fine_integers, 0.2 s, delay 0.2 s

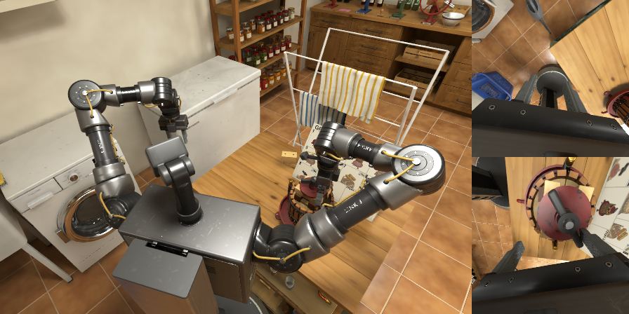R 383 -349 1042, -1 0 -100, 99 -11 -1, 110. L 470 268 1102, 0 0 -100, 24 -97 0, 52. Base. Camera -311 -279 1825, 69 25 -68, 29 -96 -6
38335,-34858,104195,-23320,-20956,16,11000,46984,26831,110201,-31184,-3807,29,5203,0,0,0

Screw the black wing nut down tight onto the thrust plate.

40119,-33540,104163,-23188,-21129,76,11000,47023,26873,110183,-31184,-3811,32,5203,-2,1,-1
